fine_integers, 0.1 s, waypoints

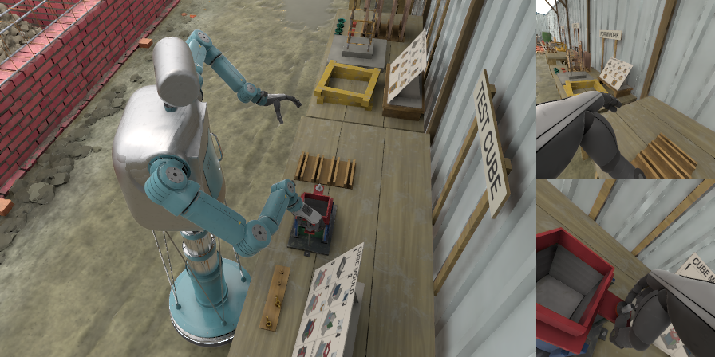R 471 -86 126, 2 -2 -100, 91 -42 2, 14, tips 17 26 107, 18 66 108, 6 43 68. L 418 435 275, 63 -44 -64, -58 -82 0, 96, tips 15 26 115, 21 -119 116, 4 -120 117. Base. Camera 329 -1013 1421, -1 68 -73, 100 -1 -2
47062,-8600,12589,26236,16775,46,1375,1702,2573,10675,1762,6561,10793,617,4336,6836,41787,43540,27485,25089,-7978,11748,9600,1502,2564,11490,2122,-11928,11583,441,-11975,11721,0,0,0

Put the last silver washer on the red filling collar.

46987,-8596,12637,26287,16810,61,1532,1702,2431,10675,1744,6724,10796,617,4335,6733,41789,43494,27528,25155,-7955,11659,9600,1553,2671,11497,2118,-11939,11570,441,-11956,11726,-3,24,-2
